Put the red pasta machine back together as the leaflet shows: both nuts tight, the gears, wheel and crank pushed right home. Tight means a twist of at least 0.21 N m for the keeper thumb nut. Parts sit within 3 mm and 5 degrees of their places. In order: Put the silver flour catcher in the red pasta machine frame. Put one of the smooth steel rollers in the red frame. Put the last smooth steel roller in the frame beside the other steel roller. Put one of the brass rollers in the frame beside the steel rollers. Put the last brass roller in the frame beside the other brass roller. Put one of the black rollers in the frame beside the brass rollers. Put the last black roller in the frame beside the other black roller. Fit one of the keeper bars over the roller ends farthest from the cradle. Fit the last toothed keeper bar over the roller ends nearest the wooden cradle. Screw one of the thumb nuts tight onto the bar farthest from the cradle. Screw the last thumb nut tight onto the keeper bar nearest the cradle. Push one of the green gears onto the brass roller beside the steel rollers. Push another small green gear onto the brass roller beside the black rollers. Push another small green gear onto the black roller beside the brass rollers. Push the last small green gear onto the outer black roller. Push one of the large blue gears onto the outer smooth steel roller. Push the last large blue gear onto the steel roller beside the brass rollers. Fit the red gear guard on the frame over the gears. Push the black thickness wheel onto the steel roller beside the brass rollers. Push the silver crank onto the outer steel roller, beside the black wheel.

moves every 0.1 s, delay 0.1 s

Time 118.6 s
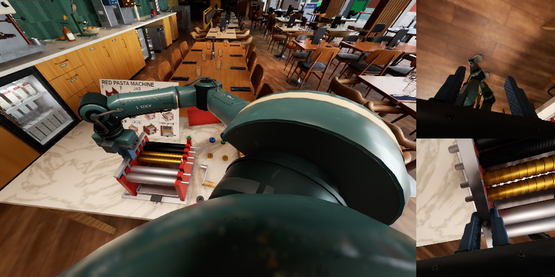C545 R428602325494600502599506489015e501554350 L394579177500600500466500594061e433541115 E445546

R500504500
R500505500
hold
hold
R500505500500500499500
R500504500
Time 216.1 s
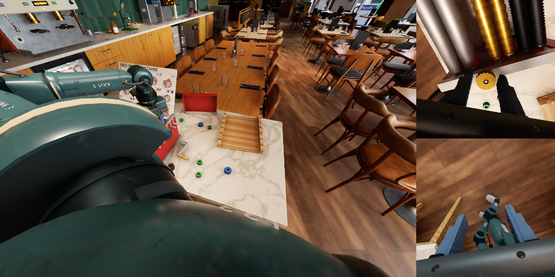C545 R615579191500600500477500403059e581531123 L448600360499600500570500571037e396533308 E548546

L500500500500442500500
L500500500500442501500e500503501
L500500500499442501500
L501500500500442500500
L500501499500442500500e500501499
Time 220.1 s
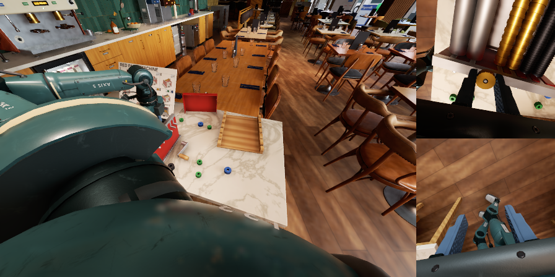C545 R615579191500600500477500403059e581531123 L448600360500600500538500593027e396533307 E548546

L499500500501558499500e500500499
L499500500500558499500
L499500500500558499500e500503500
L499500500501558500500
L500500500501556500500
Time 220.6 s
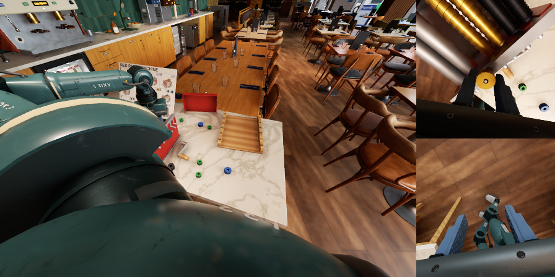C545 R615579191500600500477500403059e581531123 L448600360500600499598500521027e396533308 E548546

L500500500500547500500
L500500500500535500500e499502499
L500500500500520500500
hold
hold
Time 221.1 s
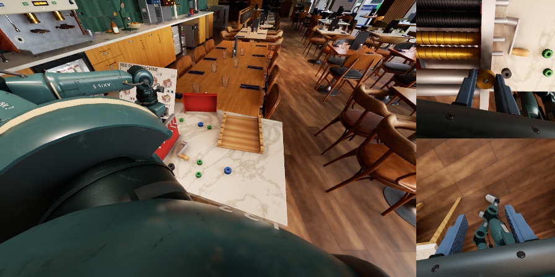C545 R615579191500600500477500403059e581531123 L448600360499600500585500448027e396533308 E548546

hold
L500500500500487500510
L500500500500472500500
L500500500500457500500e500501500
L500500500500447500500
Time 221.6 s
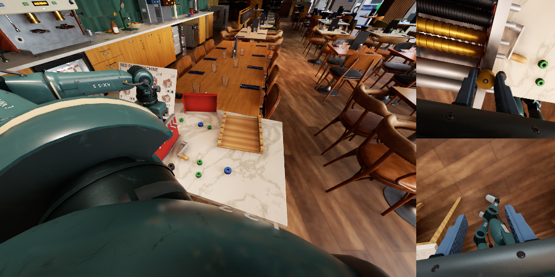C545 R615579191500600500477500403059e581531123 L448600360500600500596500473027e396533308 E548546

L500500500499443500500e500501500
L500500500499442500500
L500499500500442501500e499501499
L500500500500442501500
L500500500500442500500e500502500
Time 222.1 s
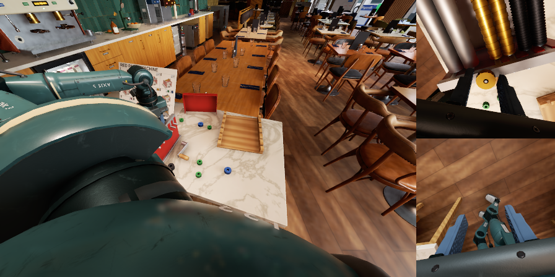C545 R615579191500600500477500403059e581531123 L448600360500600500577500564037e396533308 E548546

L500500500500442500500
L500500499500442500500
L500500499500442501500e501501501
L500500500499442501500
L500500500500442500500e501502501
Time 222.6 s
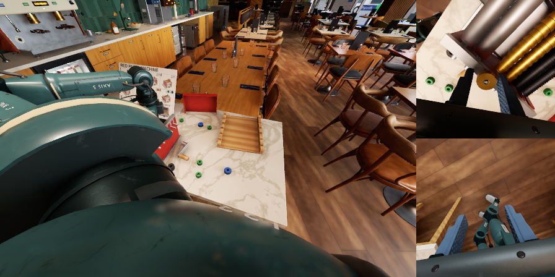C545 R615580191500600500477500403059e581531123 L448600360499600500470500595037e396533307 E548546

L500500500500442500500
L500500500500442500500e501501501
L500500500500442501500
L500500500500442501500e500502500
L500500500500442500500
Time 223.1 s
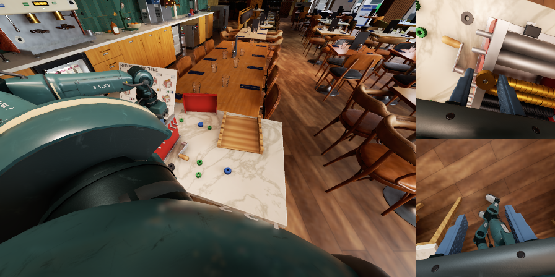C545 R615580191500600500477500403059e581531123 L448600360500600500402500518037e396533307 E548546

L500500500500442500500e501502501
L500500500499442500500
L501500500499442500500e501501502
L500500500500442501500
L500500500500442501500e500501500
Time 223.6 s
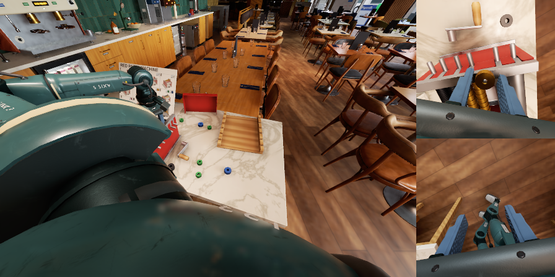C545 R615580191500600500477500403059e581531123 L448600360500600500430500429037e396534307 E548546

L500500500500442501500
L500500501500443500500e500502500
L500500500500453500500
L500500500499467500484
L500500500499494500500
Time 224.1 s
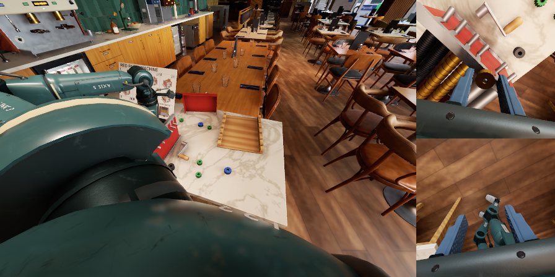C545 R615580191500600500477500403059e581531123 L448600360500600500524500403037e396534307 E548546

L500500500500520500500e500501500
L500500499500541500500
L500500499500553499500e501501501
L500500499500557499500
L500500499500558499500e500502500
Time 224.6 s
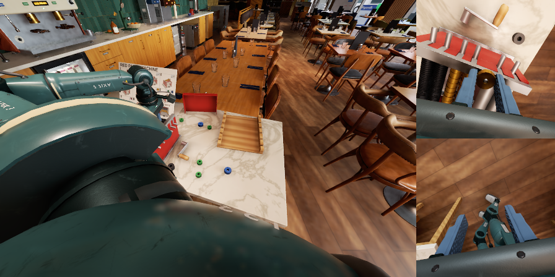C545 R615580191500600500477500403059e581531123 L448600360500600500473500404027e396534308 E548546

L500500499501558500500
L500500499501558499500
L500500499500558499500e500501500
L500500499500558499500
L500500499500559499500
